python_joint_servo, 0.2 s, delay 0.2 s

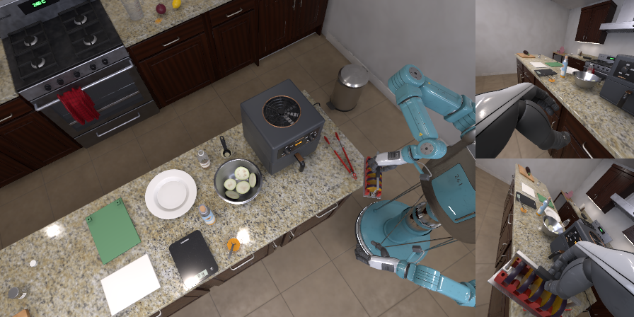R joints 119 37 -98 127 78 -100 113, 409 -156 307, 0 0 -100, 89 -45 0, 9, tips 14 35 124, 20 58 125, 4 59 126. L joints 32 26 -20 107 50 -64 50, 530 101 191, 3 -75 -66, -100 -3 -1, 46, tips 15 -16 124, 21 -77 125, 4 -78 125. Torso joints 419. Base. Camera 978 187 1418, -3 -43 -90, -97 22 -8
right.servo_j([2.083, 0.645, -1.703, 2.225, 1.364, -1.742, 1.977])
right.gripper.move(0.009)
right.move_thumb(0.014, 0.035, 0.124)
right.move_index(0.020, 0.058, 0.125)
right.move_middle(0.004, 0.059, 0.126)
left.servo_j([0.552, 0.449, -0.356, 1.860, 0.877, -1.124, 0.870])
left.gripper.move(0.046)
left.move_thumb(0.015, -0.016, 0.124)
left.move_index(0.021, -0.077, 0.125)
left.move_middle(0.004, -0.078, 0.125)
torso.move(0.419)
base.move(0.000, 0.000, 0.000)

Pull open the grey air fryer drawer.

right.servo_j([2.086, 0.646, -1.701, 2.222, 1.369, -1.744, 1.971])
right.gripper.move(0.000)
right.move_thumb(0.016, 0.055, 0.116)
right.move_index(0.020, 0.046, 0.121)
right.move_middle(0.004, 0.051, 0.122)
left.servo_j([0.552, 0.448, -0.357, 1.861, 0.875, -1.123, 0.872])
left.move_index(0.021, -0.078, 0.125)
left.move_middle(0.004, -0.077, 0.125)
base.move(0.073, 0.070, -0.254)
